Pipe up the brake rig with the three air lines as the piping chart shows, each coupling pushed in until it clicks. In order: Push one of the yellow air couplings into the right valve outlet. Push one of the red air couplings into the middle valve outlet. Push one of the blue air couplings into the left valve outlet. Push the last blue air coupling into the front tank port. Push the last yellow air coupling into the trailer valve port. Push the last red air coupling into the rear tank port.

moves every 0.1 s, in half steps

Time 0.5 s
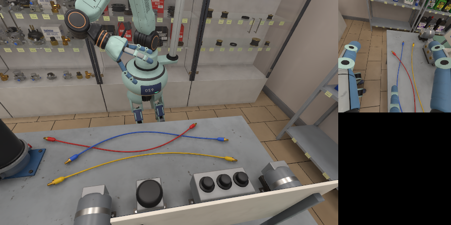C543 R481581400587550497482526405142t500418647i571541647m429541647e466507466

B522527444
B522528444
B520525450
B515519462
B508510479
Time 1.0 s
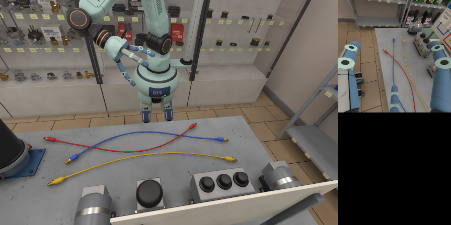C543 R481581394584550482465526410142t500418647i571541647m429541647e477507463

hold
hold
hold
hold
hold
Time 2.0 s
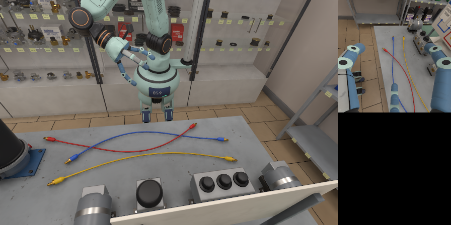C543 R481582393583553482464525410131t500427647i564537647m436537647e478506463

R554518462501500528500t500507499i491495499m509495499
R569522448499502533500t500506500i491495500m509495500
R579522442498504534500t500505500i491494500m509494500
R586522442497506537500t500506500i490494500m510494500
R588524448497506537500t500507500i490494500m510494500
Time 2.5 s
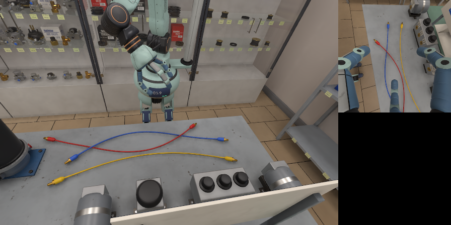C543 R502589379559578480456511411101t500438647i549528647m451528647e488504466

R586526456495504538500t500508500i490495500m510494500
R578528466493504537500t500508500i490494500m510494500
R571528475490502537500t500508500i490494500m510494500
R566530478486500534500t500508500i490494500m510494500
R565534479482498532500t500508500i489494500m511494500
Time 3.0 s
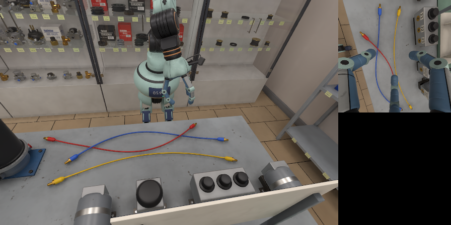C543 R522599370529592472455488412071t500450647i535520647m465520647e495504466

R566540481478498530500t500511500i489494500m511494500
R572548484473496521500t500512500i489494500m511494500
R582558485468492513500t500512500i490494500m510494500
R584566491469490500500t500512500i495497500m505497500
R582572496473490491500t500513500i496497500m504498500
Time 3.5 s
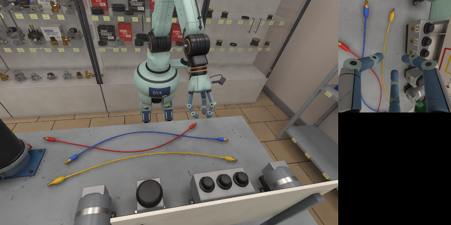C543 R542614366520585451462460416039t500467647i522513647m478512647e503507461

R571574496476492484500i499499500
R565576495477492479500t500507497i488493495m512493495
R557580486479488478500t500503499i497499499m502499499
R557584474479482478500t500510496i487493494m513493494
R549574465483474480500t500499502i505503502m495503502
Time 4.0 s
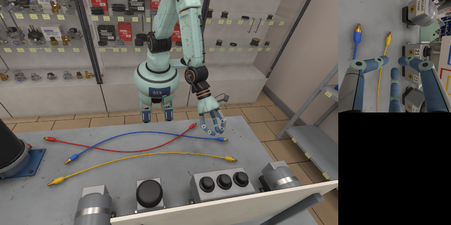C543 R560634361541568439464451421017t500480644i513507644m487508644e512518444

R542558465488468484500t500501500i499499500m501499500
R534546467493466485500t500497502i508504503m492504503
R529536470497464488500
R520530471503462489500
R514526473505462490500
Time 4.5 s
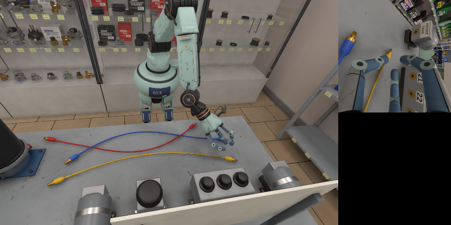C543 R570644353567560456486452414028t500477646i519511646m481511646e513533427

R506520475508464490500
R500514481511466491500
R498512485512470493500
R498510489510476496500
R499506494506480499500
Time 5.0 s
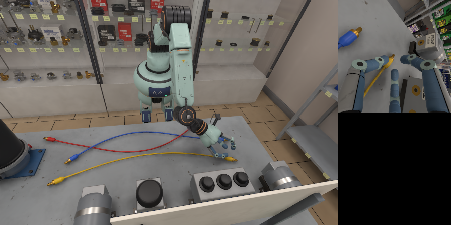C543 R571647349579558481508460409029t500477646i520511646m480511646e510545417

R500504496503488501500
R499502498500494500500
hold
hold
hold
R504502495
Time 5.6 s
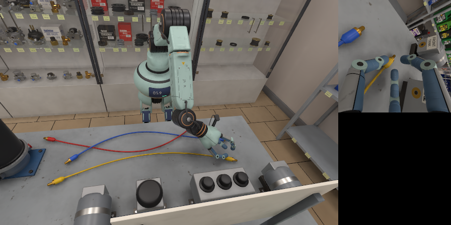C543 R571647349580558485511460409029t500477646i520511646m480511646e509548416

R509506492500502500500
R514514489500504500500
R515522486500504500500
R512528488500504500500
R507530493
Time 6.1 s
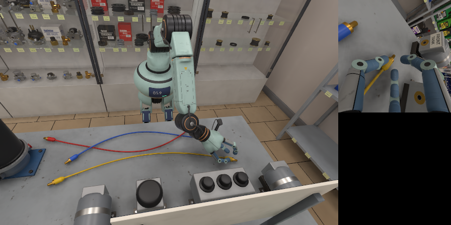C543 R574651346580558483509461409029t500477646i520511646m480511646e511552414

R505526497
R503522501
R503514501
R502508499
R500506500
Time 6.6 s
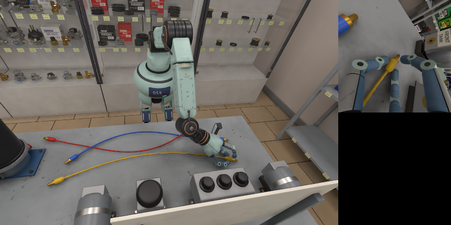C543 R575657345580558483509461409028t500478646i520511646m481512646e512556412

Rt500499501
Rm498500501
Rt500498501
Rt500508501i495498501m508494501
Rt500515498i495498500m511492497
Rt500514498m510493497
Rt500509498m505493497
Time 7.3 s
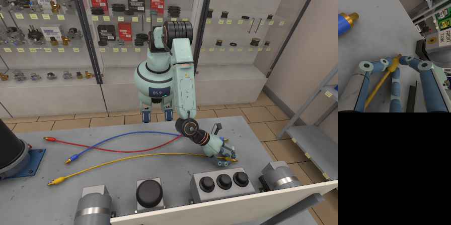C543 R575657345580558483509461408017t500486647i516509647m486512647e512556412

Rt500506499m505490497
Rm505490496
Rm506490496
hold
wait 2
Rt500523485m514488493
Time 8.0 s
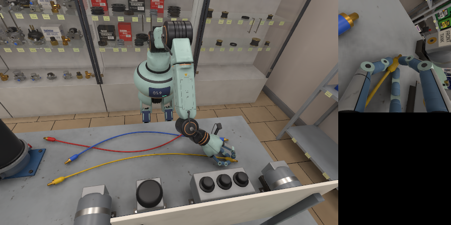C543 R575657345580558483509461408017t500487648i515509646m486512648e512556412

Rt500525484m515487490
Rt500523485
Rt500516490m516481489
Rt500511493m517478488
Rt500510494m518478487
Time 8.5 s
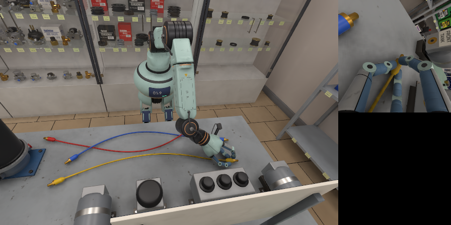C543 R575657346580558483509461408014t500496642i515509646m484519649e512556412

Rt500509494
hold
hold
hold
hold
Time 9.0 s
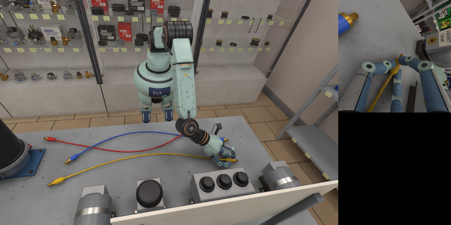C543 R575657345580558483509461408015t500494643i515509646m485517648e512556412

R498486501500506500500
R496470500500512500500
R488458500500520500500
R479456501499528498500
R471460502499536498500
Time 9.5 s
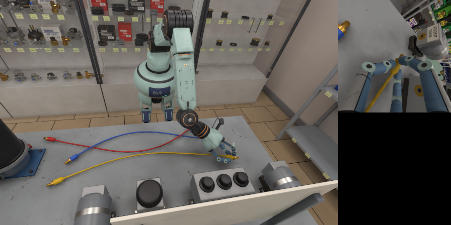C543 R572649345577557471495460408015t500494643i515509646m485517648e511546417

R463468501499538498500
R458478500499538498500
R455484500499538498500
R458488500499538498500
R458492500500540500500
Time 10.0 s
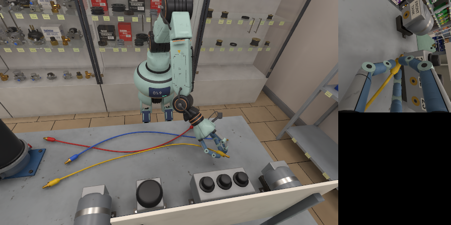C543 R561643345563556445462460416015t500494643i515509646m485517648e510535424

R455494500500540500500
R457496498500538500500
R458498500501538502500
R458498500503540501500
R457502498504540502500
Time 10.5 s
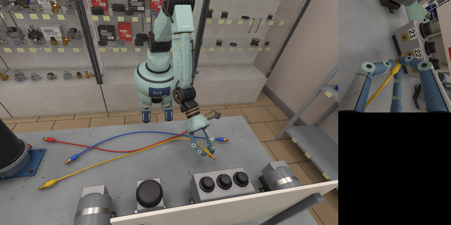C543 R548643345539557427435461435015t500494643i515509646m485517648e511530429

R459504495504538502500
R464504487504540502500
R470504481502538503500
R477506474501536502500
R486506469501530502500
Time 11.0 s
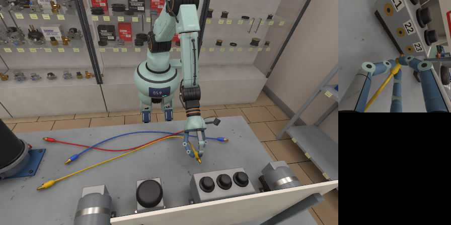C543 R538644341511560420417462460015t500494644i515509646m485517648e515531430

R496506470501522502500
R501504476501514502500
R501502486
R500500496500502500500
hold
